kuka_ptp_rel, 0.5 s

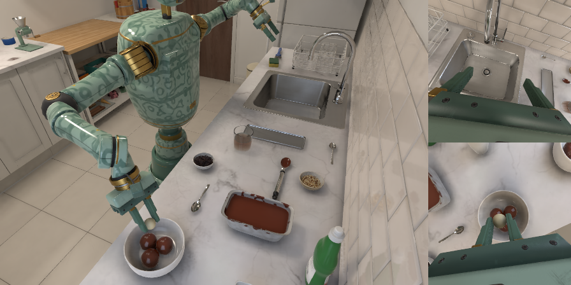R joints 123 103 -115 88 -120 81 -20, 374 -670 139, 39 -11 -91, -28 -96 -1, 28. L joints 65 91 -31 136 -133 97 21, 417 381 330, 71 6 -70, 8 -100 0, 110. Torso joints 383. Base. Camera 687 -973 716, -31 72 -62, 91 40 0

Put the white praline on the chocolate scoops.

R: PTP_REL {A1 3.48, A2 0.45, A3 -11.10, A4 -2.00, A5 3.15, A6 -10.13, A7 2.38}
R: GRIP(26.7)
L: PTP_REL {A1 -0.19, A2 0.10, A3 -0.19, A4 0.05, A5 -0.02, A6 -0.37, A7 0.23}
SET_torso({t1 1.2})
